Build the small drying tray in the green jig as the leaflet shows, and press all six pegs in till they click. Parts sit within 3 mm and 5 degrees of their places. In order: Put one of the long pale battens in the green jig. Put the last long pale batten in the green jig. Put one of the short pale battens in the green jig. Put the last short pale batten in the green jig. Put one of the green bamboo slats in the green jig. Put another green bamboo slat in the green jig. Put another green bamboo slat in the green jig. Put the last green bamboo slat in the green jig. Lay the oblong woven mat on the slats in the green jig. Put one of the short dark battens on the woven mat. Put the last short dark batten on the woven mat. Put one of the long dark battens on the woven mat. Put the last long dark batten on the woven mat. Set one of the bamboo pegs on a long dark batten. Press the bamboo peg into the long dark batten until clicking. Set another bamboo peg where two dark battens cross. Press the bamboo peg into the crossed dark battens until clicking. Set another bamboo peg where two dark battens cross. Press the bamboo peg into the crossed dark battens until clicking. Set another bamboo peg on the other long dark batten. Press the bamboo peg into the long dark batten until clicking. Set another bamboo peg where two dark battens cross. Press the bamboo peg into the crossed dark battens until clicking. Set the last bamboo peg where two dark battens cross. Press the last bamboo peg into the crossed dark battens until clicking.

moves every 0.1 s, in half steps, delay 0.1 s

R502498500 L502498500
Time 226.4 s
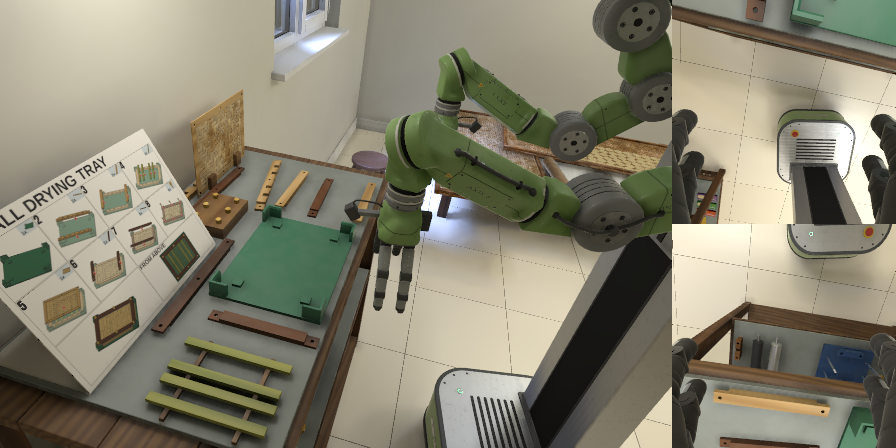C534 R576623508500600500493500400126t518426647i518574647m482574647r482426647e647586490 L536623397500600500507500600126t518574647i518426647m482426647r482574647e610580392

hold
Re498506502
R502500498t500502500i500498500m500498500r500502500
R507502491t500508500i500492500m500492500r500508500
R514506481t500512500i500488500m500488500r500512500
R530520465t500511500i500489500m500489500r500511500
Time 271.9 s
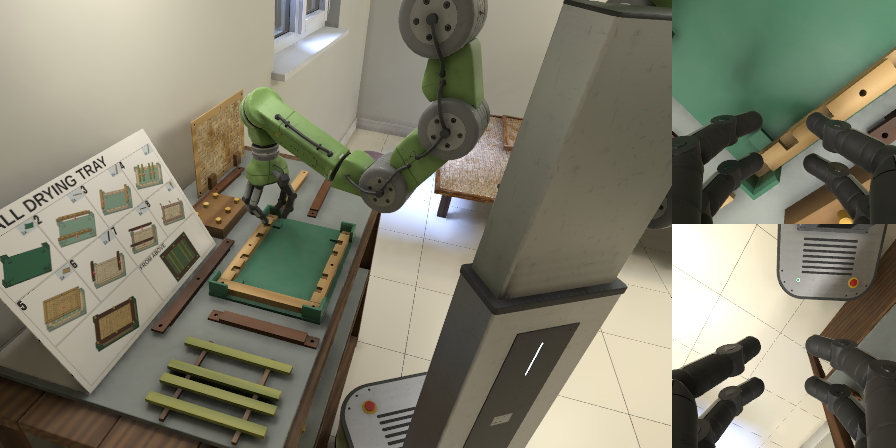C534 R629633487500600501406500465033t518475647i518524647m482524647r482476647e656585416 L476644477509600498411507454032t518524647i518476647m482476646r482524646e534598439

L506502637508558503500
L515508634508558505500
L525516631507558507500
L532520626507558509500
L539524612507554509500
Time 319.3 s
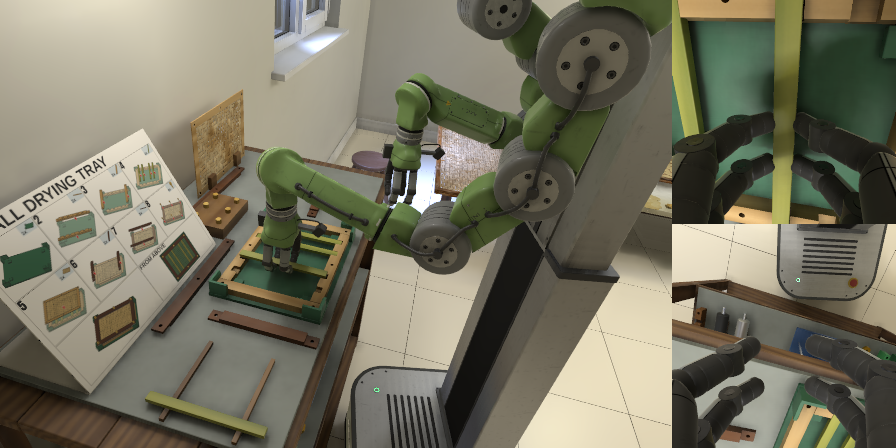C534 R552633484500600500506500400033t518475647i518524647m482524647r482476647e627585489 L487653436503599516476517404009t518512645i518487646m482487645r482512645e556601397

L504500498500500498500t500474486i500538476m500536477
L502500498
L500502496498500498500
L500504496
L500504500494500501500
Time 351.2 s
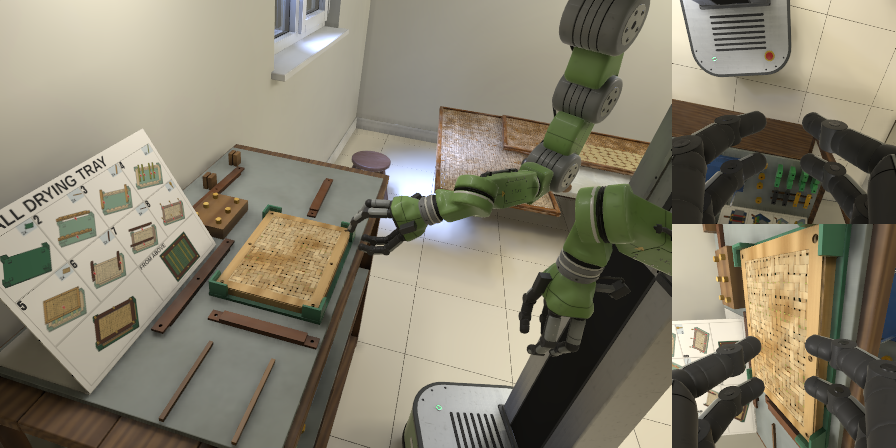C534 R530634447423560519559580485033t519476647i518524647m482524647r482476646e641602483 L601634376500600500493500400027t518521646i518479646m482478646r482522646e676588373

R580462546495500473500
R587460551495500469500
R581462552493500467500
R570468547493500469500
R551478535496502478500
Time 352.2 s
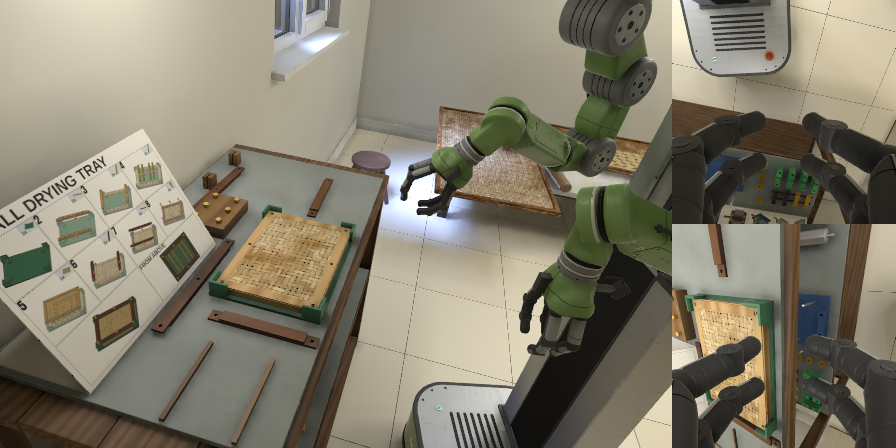C534 R558622464447584513581555481033t519476647i518524647m482524647r482476646e657594487 L601634376500600500493500400027t518521646i518479646m482478646r482522646e676588373

hold
hold
hold
R498500500
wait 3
B503499500
B512494500
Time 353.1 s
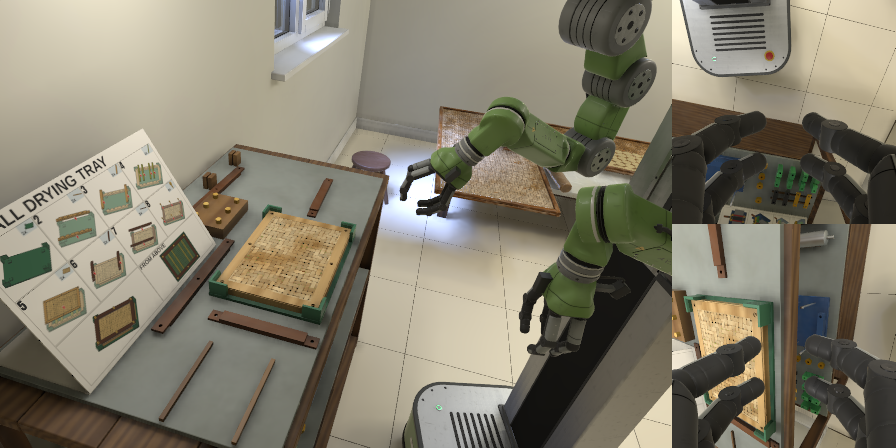C534 R557623464447584514582554481033t519476647i518524647m482524647r482476646e656594487 L601634376500600500493500400027t518521646i518479646m482478646r482522646e676588373

R498502500 B525488500
B538481500
B548477500
B554473500
B557472499
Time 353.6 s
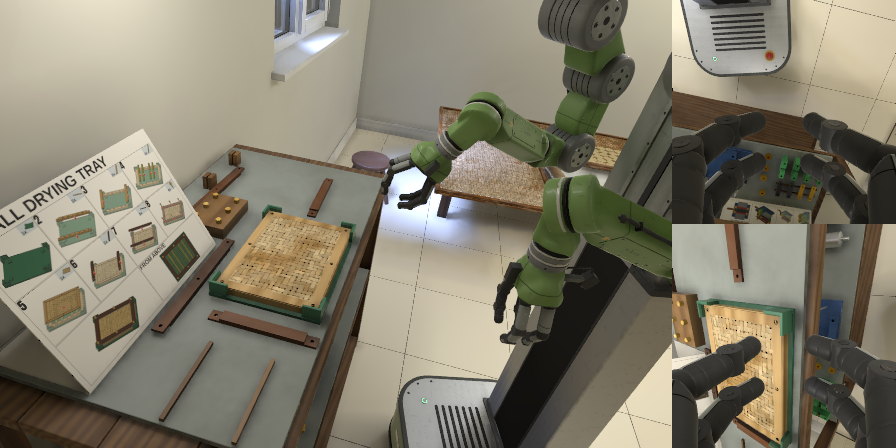C534 R541623472447584514582555481033t519476647i518524647m482524647r482476646e636594496 L584634384499600500493500400027t518521646i518479646m482478646r482522646e655588382

B556472499
B551475500
B542480500
B532485500
B519491500
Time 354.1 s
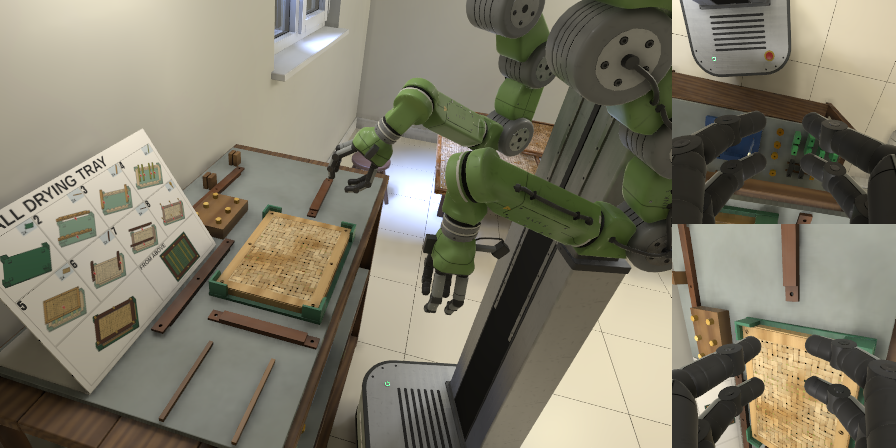C534 R513623486448584514582554481033t519476647i518524647m482524647r482476646e612594508 L557634397500600500493500400027t518521646i518479646m482478646r482522646e631588394

hold
hold
hold
hold
hold
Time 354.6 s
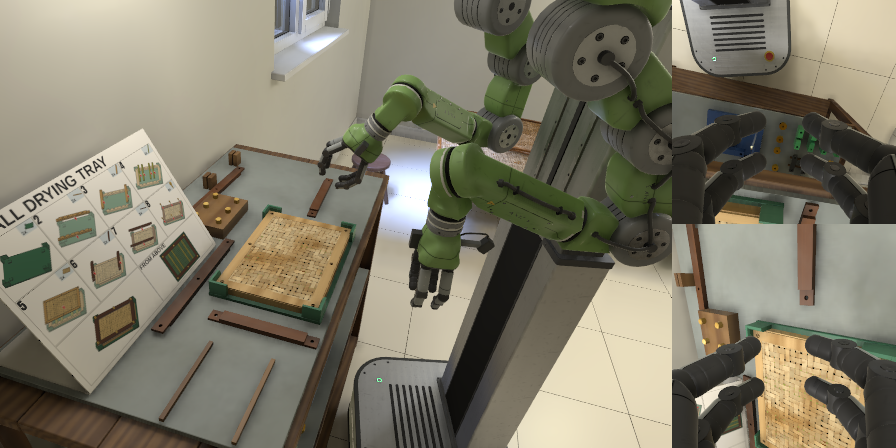C534 R512622486447584514582555481033t519476647i518524647m482524647r482476646e611594509 L556634398499600500493500400027t518521646i518479646m482478646r482522646e630588395

hold
hold
hold
hold
hold
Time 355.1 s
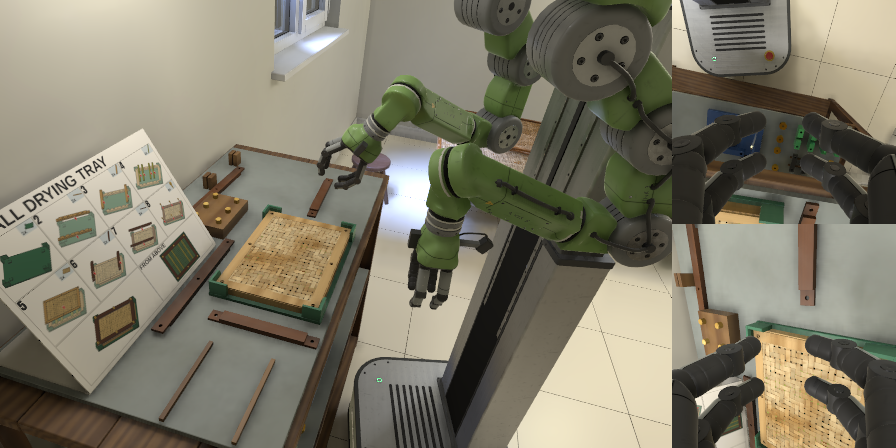C534 R511623486448584514582554481033t519476647i518524647m482524647r482476646e610594509 L554634398500600500493500400027t518521646i518479646m482478646r482522646e630588395

R500502502500502498500
R495510510501502492500
R490528519500504480500
R485544531499508468500
R477552546496510461500
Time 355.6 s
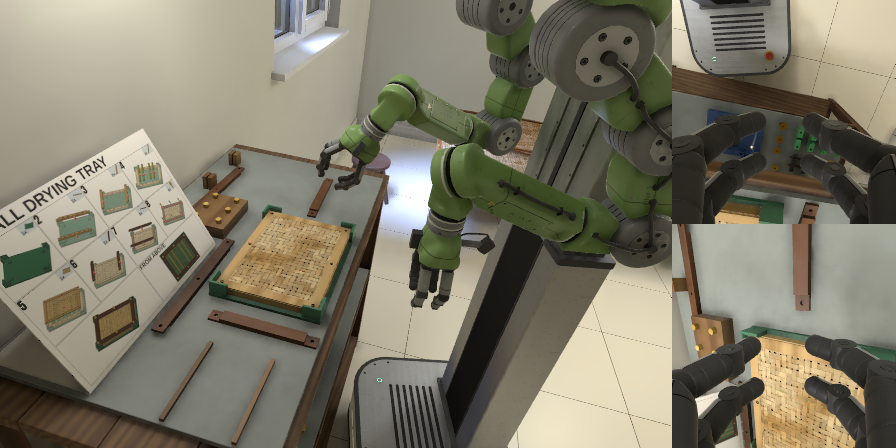C534 R510627489456589515586546479033t519476647i518524647m482524647r482476646e605595503 L555634398500600500493500400027t518521646i518479646m482478646r482522646e630588395

R470554557494508459500
R469546565492506459500
R471536569492504463500
R477530572489500469500
R484530575488496475500
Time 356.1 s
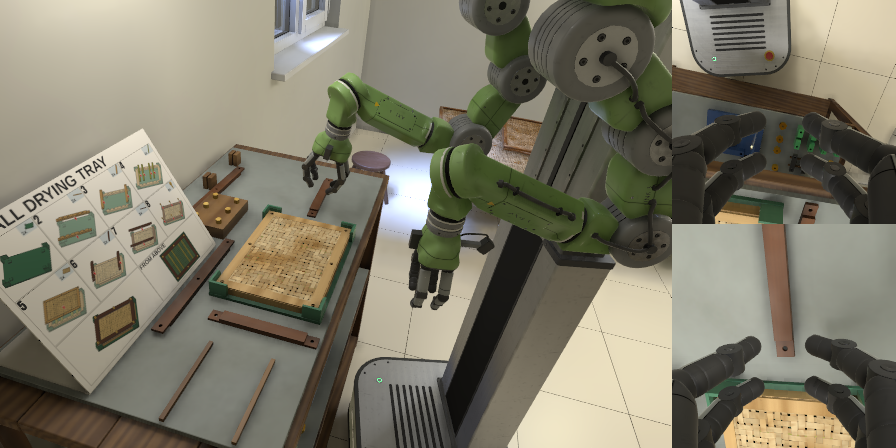C534 R504639505490599511595513472033t519476647i518524647m482524647r482476646e583596496 L554634398500600500493500400027t518521646i518479646m482478646r482522646e630588395

R500540580487492485500
R514550578487490493500
R519548554490492499500
R513536527496494502500
R507520507
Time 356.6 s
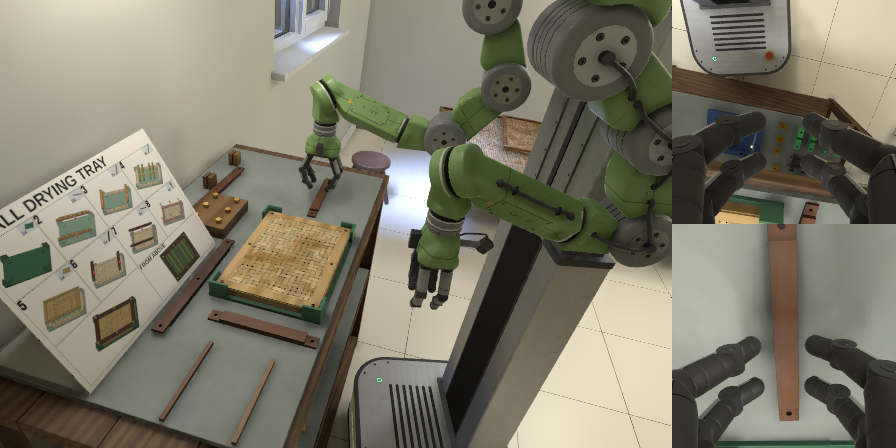C534 R505650522500600499598500478033t519476647i518524647m482524647r482476646e577597497 L554634398500600500493500400027t518521646i518479646m482478646r482522646e630588395

hold
hold
hold
R500504500502500498500
R500510502
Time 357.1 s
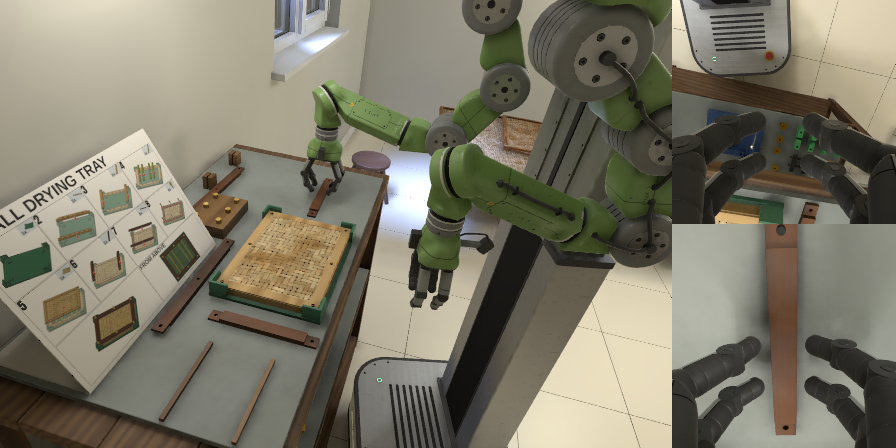C534 R505652522500600500598500479033t519476647i518524647m482524647r482476646e578597497 L554634398500600500493500400027t518521646i518479646m482478646r482522646e630588395

R500522502
R500530502500502500500t500503500i500497500m500497500r500502500
R500526500t500505500i500495500m500495500r500505500
R502516498i500495500
Rt500505500i500495500m500495500r500505500
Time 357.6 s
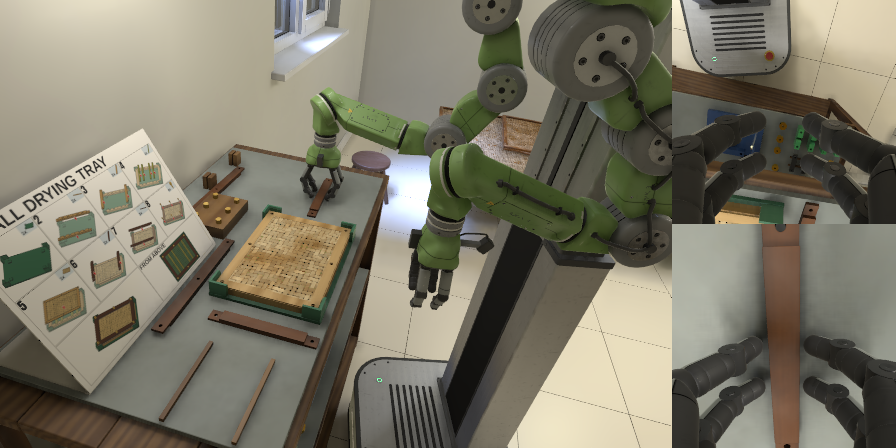C534 R505658522501600500598499478026t519479647i518521647m482521647r482478646e578598497 L554634398500600500493500400027t518521646i518479646m482478646r482522646e630588395

R502502498t500505500i500495500m500495500r500504500
Ri500495500m500495500r500505500
Rt500499500i500499500m500500499r500505500
Rt500506498i500492497m500493497r500506498
R500502500t500514494i500481492m500481492r500518493
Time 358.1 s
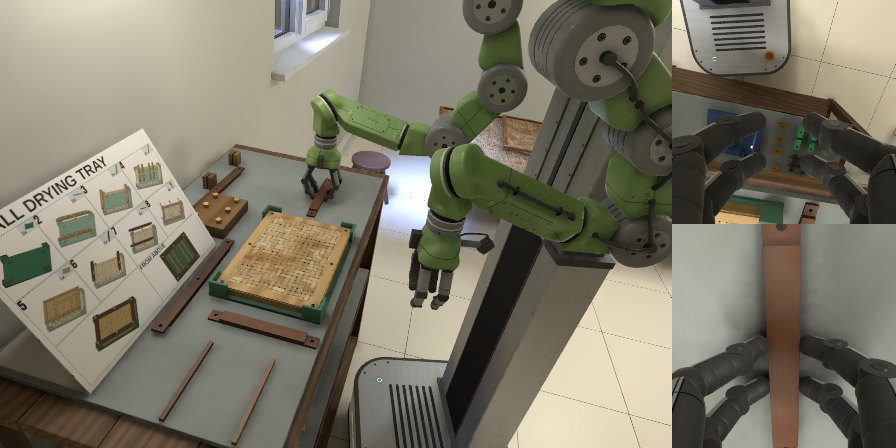C534 R505658522500600500598500478022t519481647i518519647m482519647r482481647e578599497 L555634398500600500493500400027t518521646i518479646m482478646r482522646e630588395

R500494500t500522490i500470485m500471486r500528486
R502484498t500527487i500463480m500465481r500535481
R502480498t500526487i500464480m500465481r500535481
R500482498500498500500
R497480486500490500500r500534481
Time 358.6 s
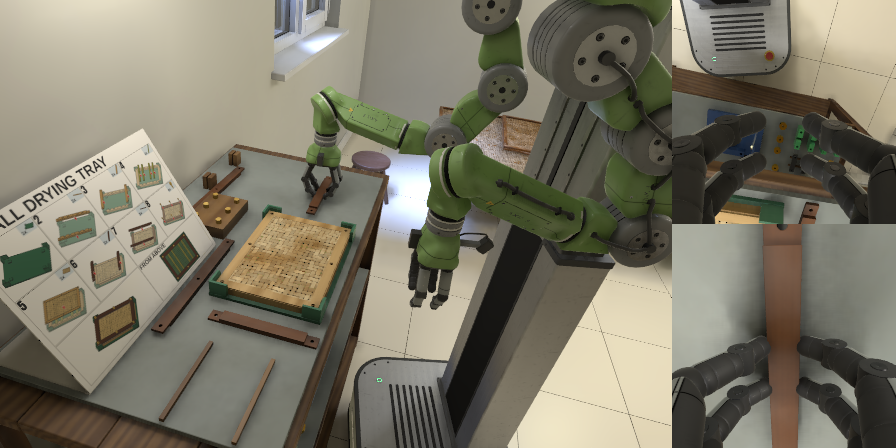C534 R505655522501600500598500478017t519484646i518517646m482516646r482483646e578598497 L554634398500600500493500400027t518521646i518479646m482478646r482522646e630588395

R495476471500480500500m500466482r500533482
R492474459500462500500
R491474451500446500500
R490476441500436500500
R487478432500434500500
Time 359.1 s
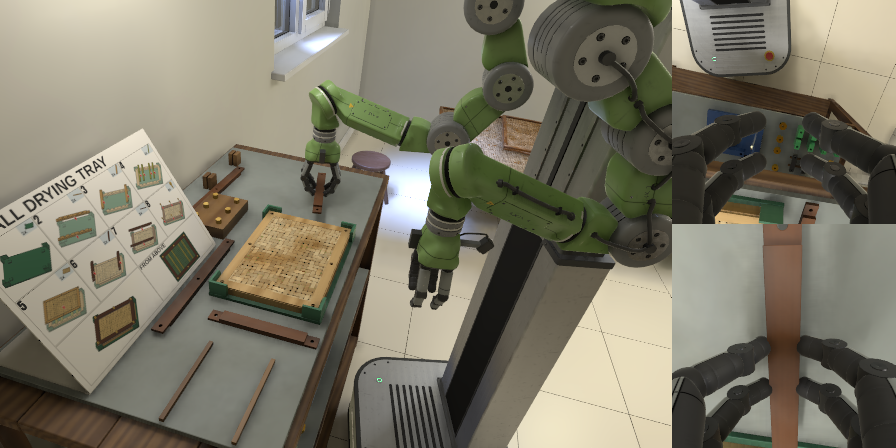C534 R504649513500600501600500509017t519484646i518517646m482516646r482483646e578596497 L554634398500600500493500400027t518521646i518479646m482478646r482522646e630588395

R486480422498432498500t500525488i500465481m500467483
R486482418498430500500
R486484420498430500500
R487488424498430500500
R489492433498430500500
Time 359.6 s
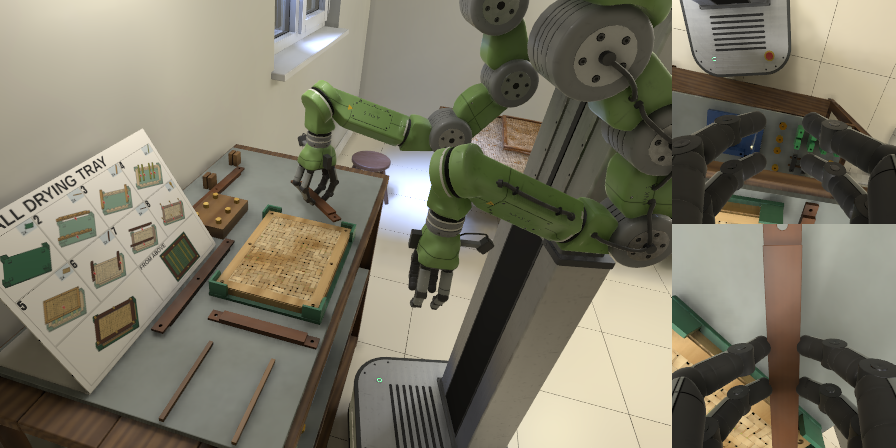C534 R500645493501600501575499566017t519484646i518517646m482516646r482483646e576593495 L554634398500600500493500400027t518521646i518479646m482478646r482522646e630588395

R491496445498432500500
R494502459498438500500
R497506470498448500500t500524488i500466481m500468483r500532483
R500514480498466500500
R501518488498484500500
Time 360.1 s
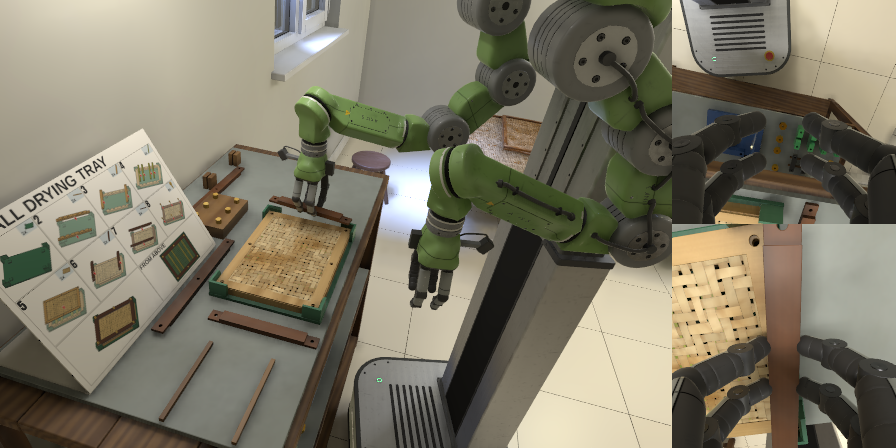C534 R499645481501600501530499595017t519484646i518517646m482516646r482483646e573592494 L554634398500600500493500400027t518521646i518479646m482478646r482522646e630588395

R500514496500494500500
hold
hold
hold
R502502500498500504500
R502506502498498504500
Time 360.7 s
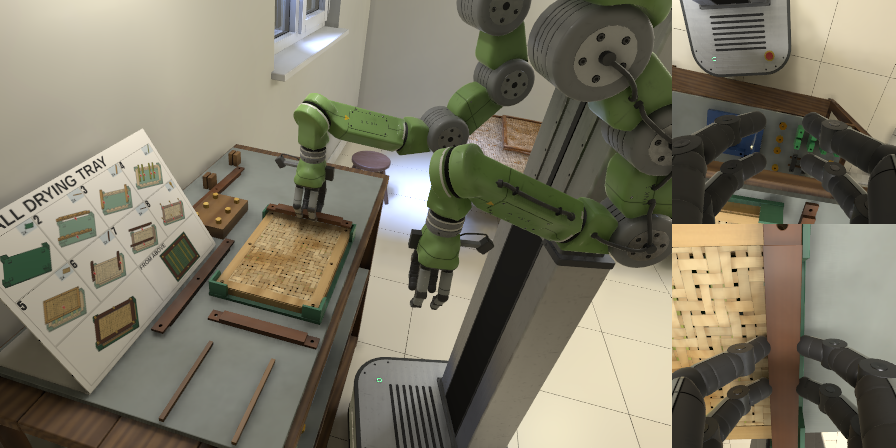C534 R498647480501600501525499597018t519484646i518517646m482516646r482483646e574593494 L554634398500600500493500400027t518521646i518479646m482478646r482522646e630588395

R502514502
R502518500t500522490i500468484m500470486r500530485
R502516500t500518492i500474488m500476490r500524489
R502510500t500515494i500479491m500481493r500519492
R500504502500500502500t500512495i500482493m500484494r500516494
